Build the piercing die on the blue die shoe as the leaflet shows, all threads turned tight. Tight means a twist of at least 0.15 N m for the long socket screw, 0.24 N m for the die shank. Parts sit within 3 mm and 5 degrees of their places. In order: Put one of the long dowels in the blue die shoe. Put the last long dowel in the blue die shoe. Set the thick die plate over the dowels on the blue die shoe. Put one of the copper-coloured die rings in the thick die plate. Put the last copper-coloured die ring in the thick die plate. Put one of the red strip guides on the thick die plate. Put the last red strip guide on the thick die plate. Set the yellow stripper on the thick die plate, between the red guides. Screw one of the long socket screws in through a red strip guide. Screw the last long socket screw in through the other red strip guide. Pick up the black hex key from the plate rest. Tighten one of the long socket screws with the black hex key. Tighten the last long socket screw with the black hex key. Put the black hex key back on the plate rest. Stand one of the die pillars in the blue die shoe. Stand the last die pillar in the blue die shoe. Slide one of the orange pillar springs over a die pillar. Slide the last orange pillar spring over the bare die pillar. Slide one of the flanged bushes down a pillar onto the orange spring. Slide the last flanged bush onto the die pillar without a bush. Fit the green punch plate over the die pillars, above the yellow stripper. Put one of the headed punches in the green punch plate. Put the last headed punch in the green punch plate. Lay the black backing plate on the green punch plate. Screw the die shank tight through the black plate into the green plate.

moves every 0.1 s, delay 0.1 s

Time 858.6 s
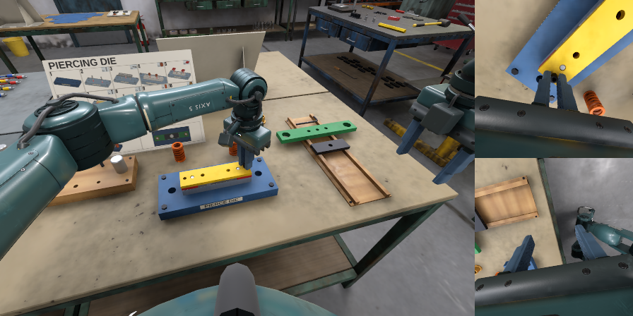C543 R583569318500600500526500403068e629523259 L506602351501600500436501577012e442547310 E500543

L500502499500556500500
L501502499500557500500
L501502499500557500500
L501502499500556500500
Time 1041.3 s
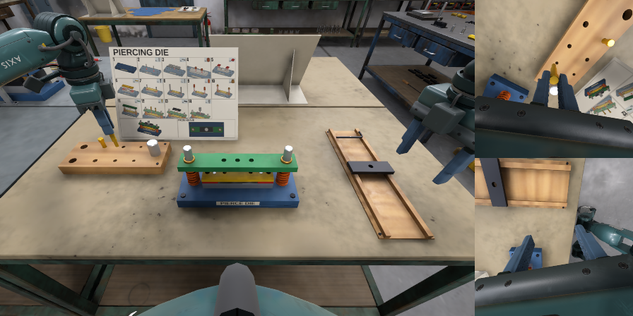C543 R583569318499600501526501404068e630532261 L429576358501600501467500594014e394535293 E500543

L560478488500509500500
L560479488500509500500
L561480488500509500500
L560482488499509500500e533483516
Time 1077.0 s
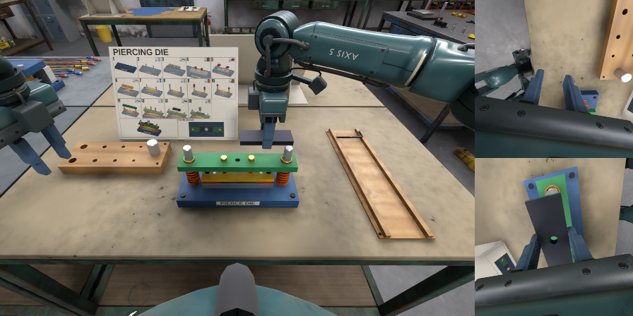C543 R511579347499600500500500400044e576530308 L418569318499600500526500597032e372533263 E500543

R467519495
R480514497
R491507499
hold
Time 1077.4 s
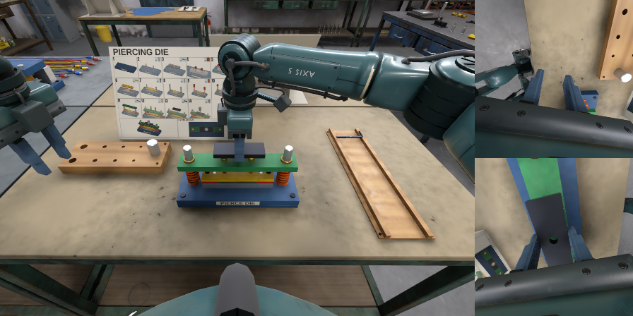C543 R500586345499600500500500400044e567533310 L418569318499600500526500597032e372533263 E500543

hold
hold
hold
R500501499500500501500
R499505499
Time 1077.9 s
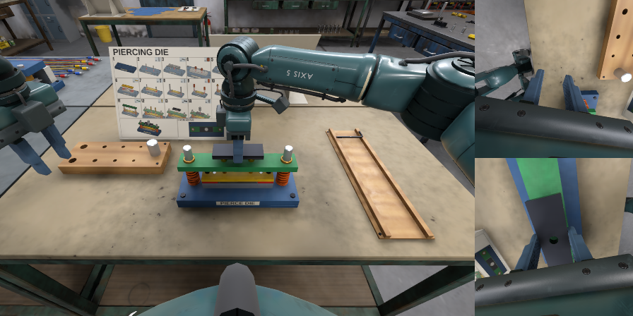C543 R500587345498600500500500400044e568533310 L418569318499600500526500597032e372533263 E500543

R500506499
R500505499
R500505500
R500505500
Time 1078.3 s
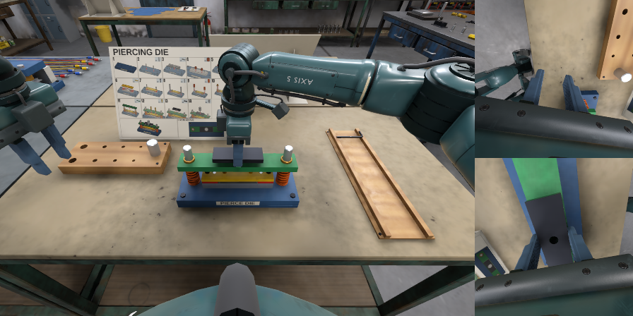C543 R500590345498600500500500400044e568535310 L418569318499600500526500597032e372533263 E500543

hold
hold
R500502499499500500518
hold
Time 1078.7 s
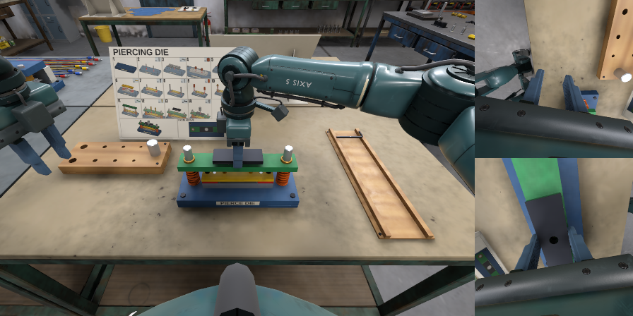C543 R500590345498600500500500400050e568535310 L418569318499600500526500597032e372533263 E500543

hold
hold
hold
hold
R500490501 L503505509500498500520
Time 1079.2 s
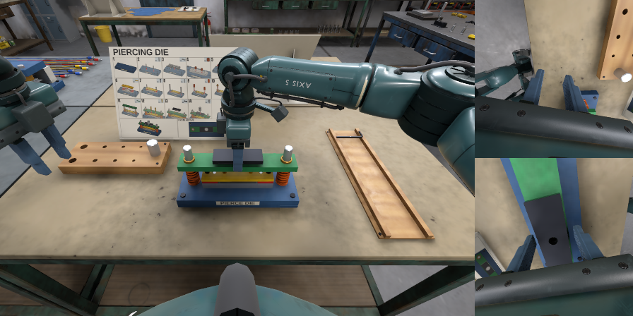C543 R500590345498600499500499400062e568535310 L418569318499600500526500597033e372533263 E500543

R501479500 L507510521500497499500
R508472498 L512517535500495499500e513497526
R519472494500499500500 L516522546501494500500e520500536
R536476489500497500500 L519525554501493500500e525503540
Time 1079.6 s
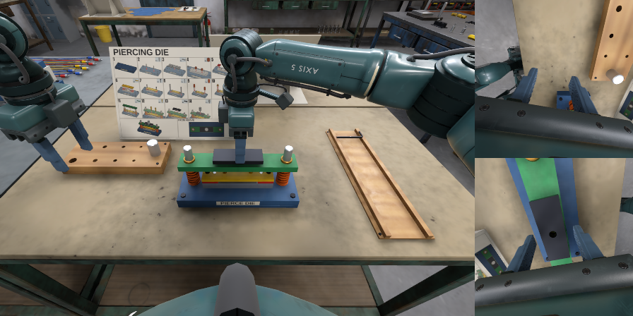C543 R505579343498600500501500400062e571531309 L423577334500600500518500598052e377534273 E500543

R551482484500495500500 L521528557501492500500
R559489481500494500500 L521528559501492500500
R561491479500494500500 L521528558501492500500
R561493479499494499500 L519526555501492499500
